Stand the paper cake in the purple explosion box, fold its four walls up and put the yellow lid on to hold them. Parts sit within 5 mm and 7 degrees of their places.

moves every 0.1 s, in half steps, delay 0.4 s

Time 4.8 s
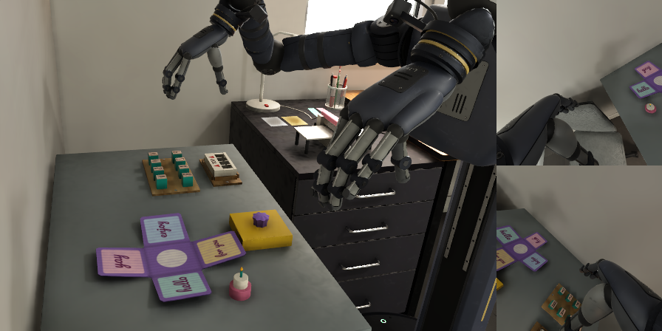C524 R479571494500600500411500454096t515488623i521606624m504606625r487607622l472604602e519566571 L536557368500600500589500546096t515512623i521394624m504394625r487393622l472396602e622552354

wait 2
Li501500500r500511501l500502501
Li502500500m501500500r500542494l502524507
Li502500500m502500500r502563467l506554496
Lr503549448l507560468
Lr502521458l504536455
Ll501510466
Ll500500487
Lr500500498
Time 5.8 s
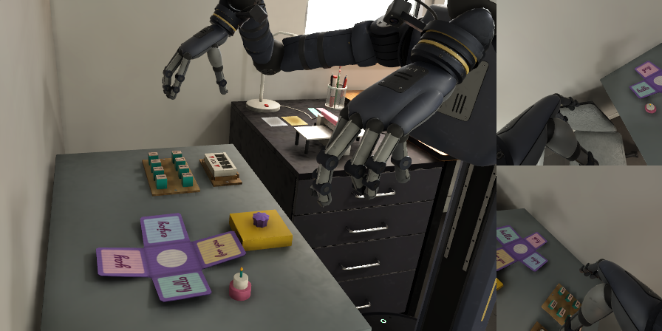C524 R479571494500600500411500454096t515488623i521606624m504606625r487607622l472604602e519566571 L536557368500600500589500545096t515512623i523395624m505394625r489451601l476440605e622552354

Rt507504501i500503499m500501500 Lr500500498l501500498
Rt537527501i501509496m500509499r500504499 Lr500500498
Rt557557487i503525486m500522495r499513495l497504497 Lr500500498
Rt548581466i505530479m500538483r497528485l494509493 Ll500499499
Rt508585454i504527478m500534480r496530480l490516486
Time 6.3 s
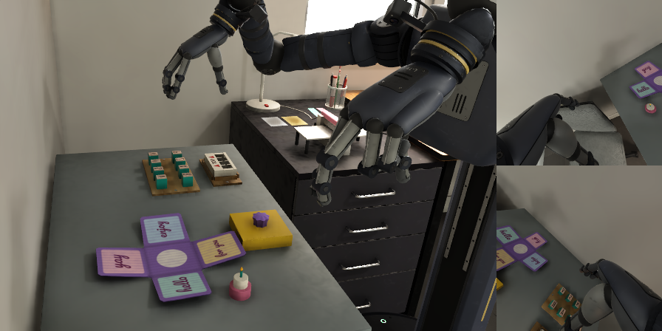C524 R479571494500600500411500454096t515488623i521606624m504606625r487607622l472604602e519566571 L536557368500600500589500545096t515512623i523394624m506394625r490461569l478462563e622552354

Rt485559465i503515485m501520484l491516485 Lr500499499l500499499
Rt480529483i501505495m501508492r498509492l495507493
Rt488509496i501503497m500501499l498502497
Rt496496506i501494506m500476517r500488510l499498501
Rt492489513i502482514m500418518r503439521l502474513
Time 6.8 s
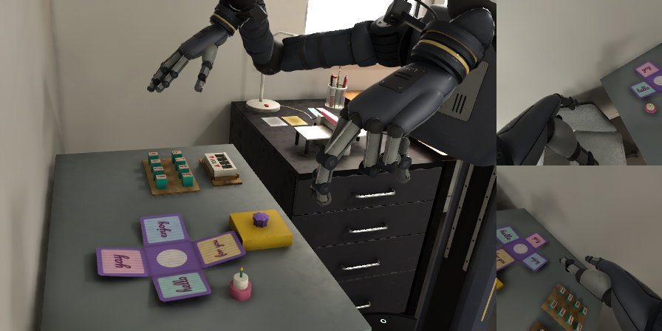C524 R479571494500600500411500454043t575585585i526638604m504648607r484638604l464615594e519566571 L536557368500600500589500545096t515512623i523394624m506394625r490461567l479461560e622552354

Rt485483515i502475517m501394477r506402492l511434504
Rt477483512i502485510m501424442r506416449l516424470
Rt482491504i501489505m501473447r503461440l511453450
Rt491494501i500492503l507487465
Rm500500494
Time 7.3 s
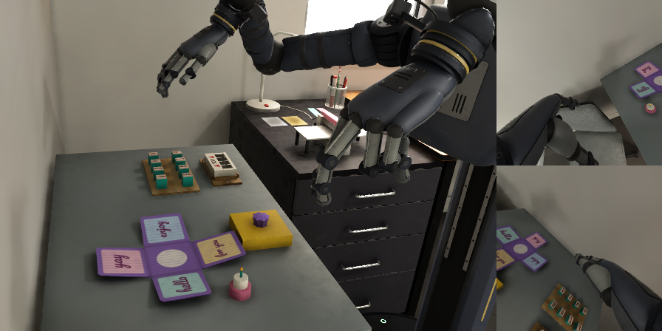C524 R479571494500600500411500454001t554593587i528627612m504591626r485600621l463600603e519566571 L536557368500600500589500545096t515512623i523394624m506394625r490460566l479461560e622552354

Rt500496501m500500498l501501495
Rl500502497 B505500500
Rt500499500l500501497 B519500500
B534500500
B544500500
